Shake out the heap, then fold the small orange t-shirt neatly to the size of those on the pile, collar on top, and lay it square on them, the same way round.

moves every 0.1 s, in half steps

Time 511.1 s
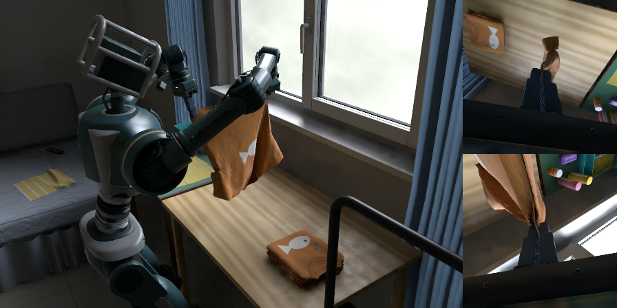C525 R522623630495584554451450572002e503587529 L460624592525596491452521585003e420593663

R500518500e497524503 L500516500e499522497
R500504500
hold
hold
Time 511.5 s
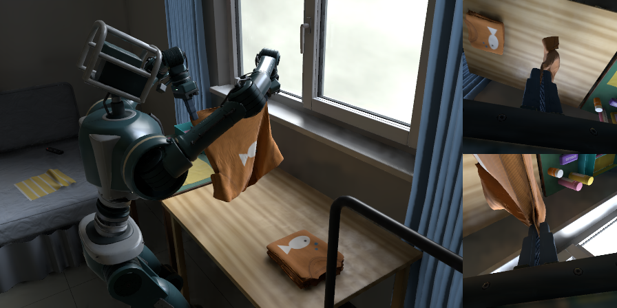C525 R522624630495584554451450572002e503590530 L459625592525596491452521585003e420596663

hold
L500502500
hold
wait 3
R485512524506500502500 L486500523502500501500
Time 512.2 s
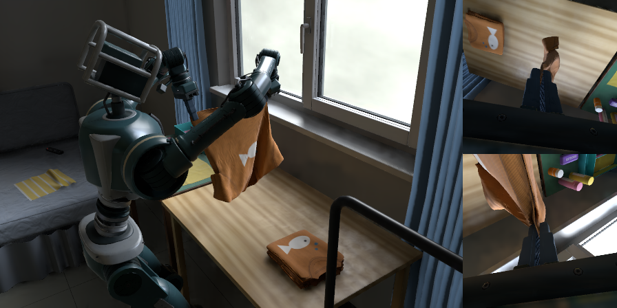C525 R522625630495584554451450572002e503590530 L460625592525596491452521585003e420596663

R469524546511500504500 L471500547503500503500
R460532558514498503500 L464502559505498504500
R461528556516498503500 L467502558505498504500
R464526553515500505500 L468502554505500504500
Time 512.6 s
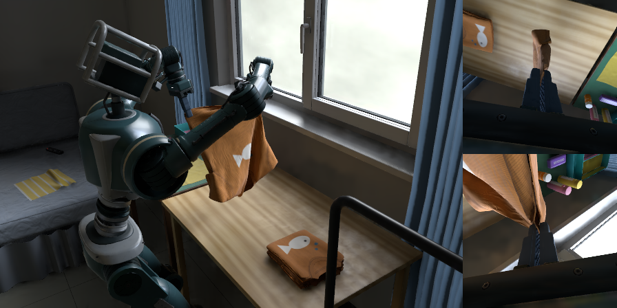C525 R515630641492578562452443566002e503594534 L453625603524597494451517586003e411599669

R467526552515500505500 L468502554504500506500
R466526554515498505500 L468502554504498506500
R467524552516498503500 L469500553505498504500e443506518
R468522550516500503500 L469502551505500504500e433498515
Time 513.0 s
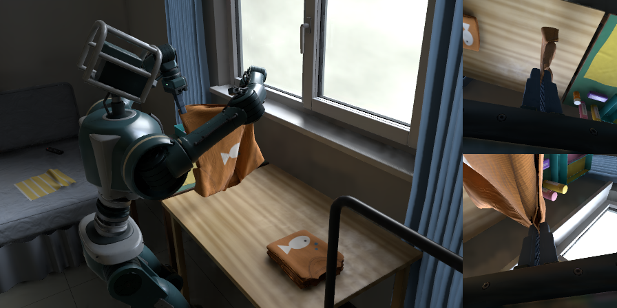C525 R508636652489571569454434560002e503599540 L446625614520598496451513586003e400603674

R468520548515500505500 L470502549505500504500
R471520547515498505500 L471504547505500504500
R473520548515498505500 L473504548
R473520546514500503500 L475504546503498503500
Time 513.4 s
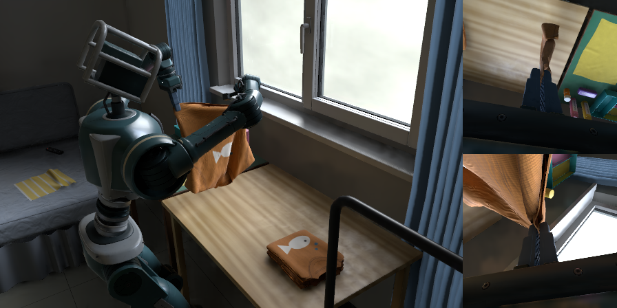C525 R502640662486563577456427552002e501605545 L440626624518598499451510586003e388605677

R473518546514500503500 L473504546
R476516544514500503500e485522531 L474506544503500503500
R474516544513500505500 L474508544
R475516542513500505500 L476508543503500503500
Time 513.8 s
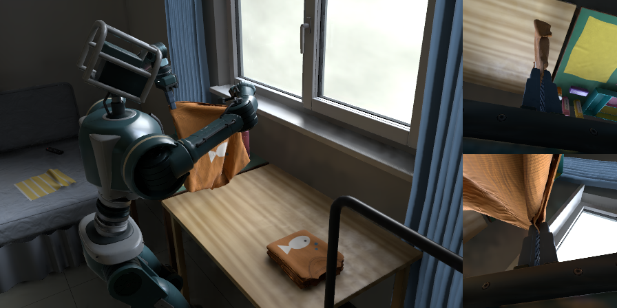C525 R496643672484555582458421545002e498610552 L435628633516599500450508586003e379610678

R477516541513500505500 L476508543
R479514541514498503500 L477510541503500503500
R480510540512500502500 L478510537
R488506523508500503500 L486506523
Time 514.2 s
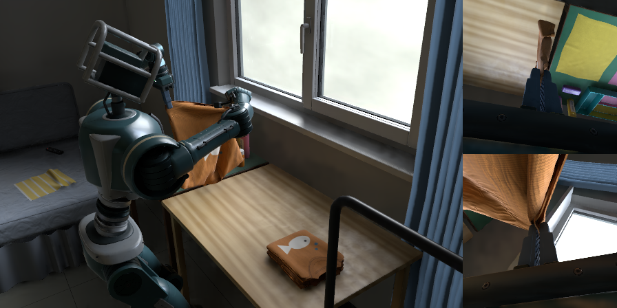C525 R491646680482547586460416537002e495617558 L430630642515599502450506586003e370615678

R497502508
L500500500
hold
hold
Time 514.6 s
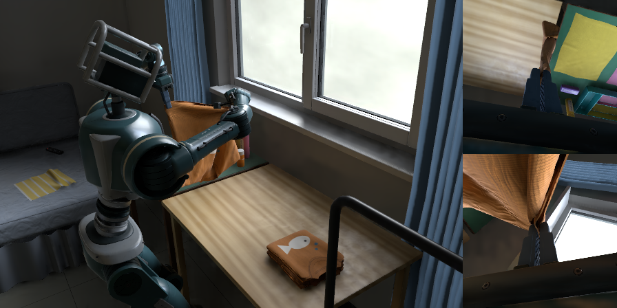C525 R491647681482545587460415536002e494619558 L429630643515599502450506587003e369615678

hold
R499500502
L500500500
L499500502
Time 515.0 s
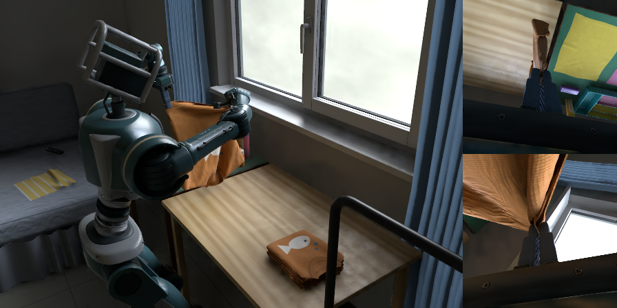C525 R490647681482546587460416536002e494619559 L429630643515599502450506586003e369615678

hold
hold
hold
hold
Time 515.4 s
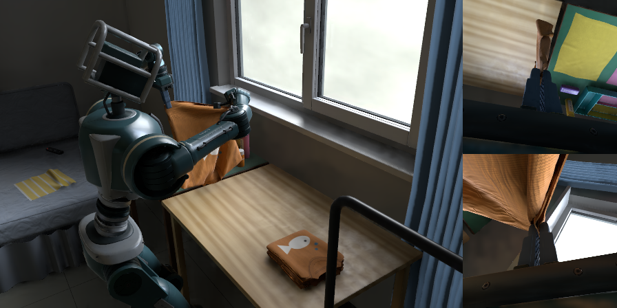C525 R490647681482546587460416536002e494619559 L429630643515599502450506586003e369615678

hold
hold
hold
hold
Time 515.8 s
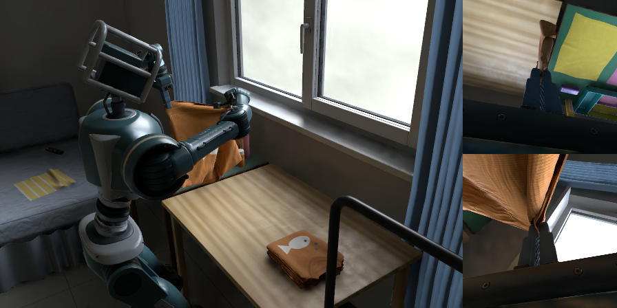C525 R490647681482546587460416536002e494619559 L429630643515599502450506586003e369615678

hold
hold
hold
hold
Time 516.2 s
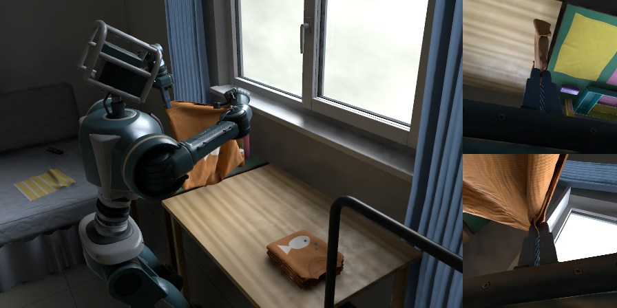C525 R490647681482546587460416536002e494619559 L429630643515599502450506586003e369615678

hold
hold
hold
hold
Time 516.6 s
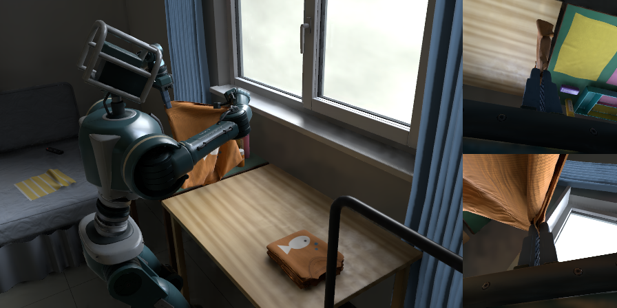C525 R490647681482546587460416536002e494619559 L429630643515599502450506586003e369615678

hold
hold
hold
hold
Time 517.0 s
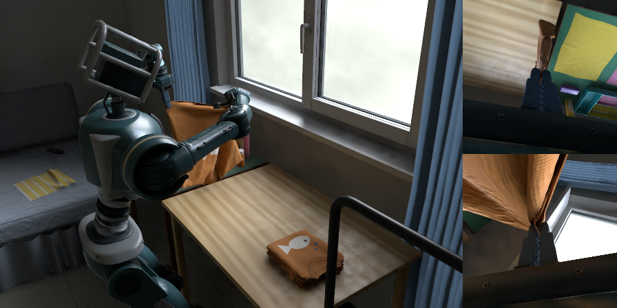C525 R490647681482546587460416536002e494619559 L429630643515599502450506586003e369615678

hold
hold
hold
hold
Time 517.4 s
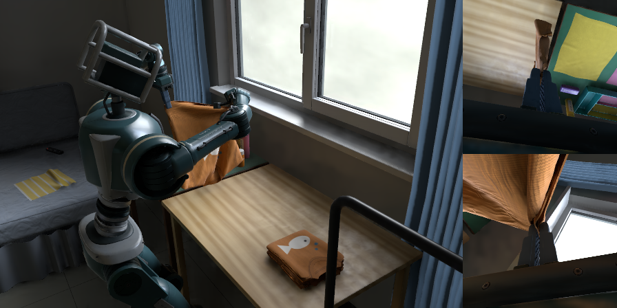C525 R490647681482546587460416536002e494619559 L429630643515599502450506586003e369615678

hold
R505516493 L503514492501498503500
R510530484499500497500 L508530484502498505500
R514538479 L512538479504500506500
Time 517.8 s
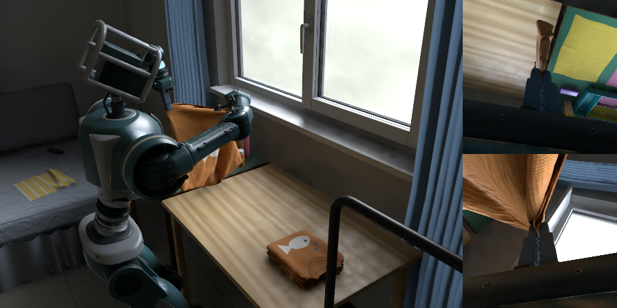C525 R491650680482546587460416536002e495620557 L430633642513599503449504586003e370616678

R514538477498502499500 L512538477504500506500
R513540475498502499500 L513540475502500505500
R516540474496500499500 L516544474502500505500
R516540472494500498500 L518544468e527496503
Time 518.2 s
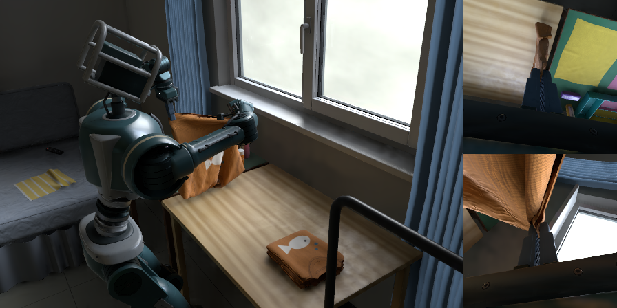C525 R494658675483548586459417538002e500622553 L433642637509599506449500586003e376616679

R519542471492500497500 L519546464497500501500e527498501
R518542468492500499500 L520548460e535506502
R520544467492500499500 L523550459
R522544463490500499500 L526552456497500501500
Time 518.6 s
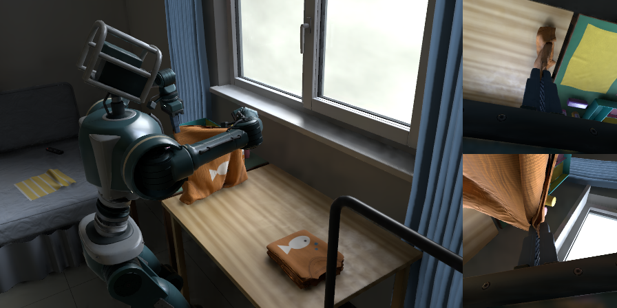C525 R498667668484552584459419542002e503624548 L437652629508600505449500586003e384617679

R522546461490498499500 L527552452496500501500
R524546462490500499500 L526554450
R525546460492500499500 L529556449498500499500
R525544460492500499500e514506477 L529556447496500499500
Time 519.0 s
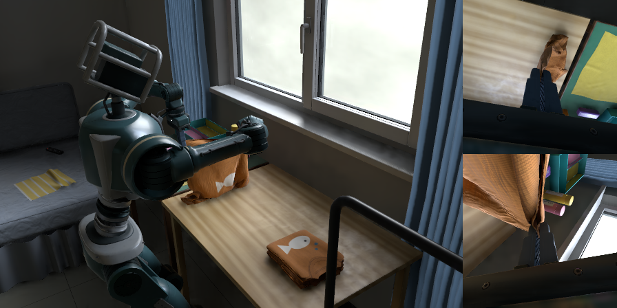C525 R503676660484558580458423548002e507626543 L443663619508600503449501586003e398620678

R525548458490500499500 L532556446496500501500
R525546458490500499500 L530556445
R526546456490500499500 L530556445497500501500
R526544456492500499500 L530556445
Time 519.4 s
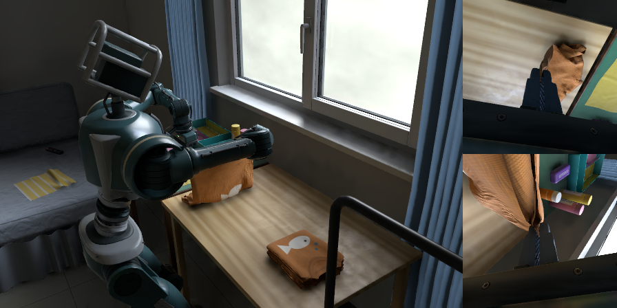C525 R508686651484564575457427553002e510628538 L450676607507600501449503586003e414625673

R526546456492500499500 L532558446496500499500
R525548458490500499500 L532556446496500499500
R525546460491500497500 L529556447496500501500e552530465
R525546458491500497500 L529556447
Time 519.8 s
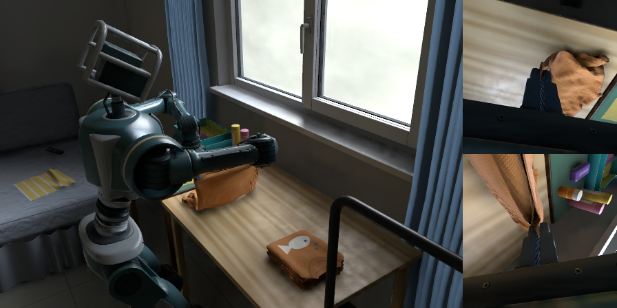C525 R514696642485569571456431557002e512632533 L457688596507600499449504586003e427633666

R526546456491500497500 L531556447496500499500
R526548456489500496500 L532560446494500498500
R526548456489500496500 L532560446494500498500
R526548456489502496500 L533560444
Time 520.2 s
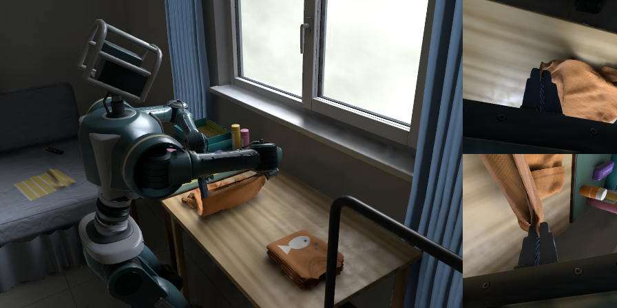C525 R519706632486574566454436562002e513635529 L464700585507600496449507586003e436641657

R527550454489502496500 L533560442496500499500
R527548454489502494500 L533560444494500498500
R527546454489500494500 L532558446495500496500e525538452
R525542458489500496500e501508490 L529554447495500496500e525530452
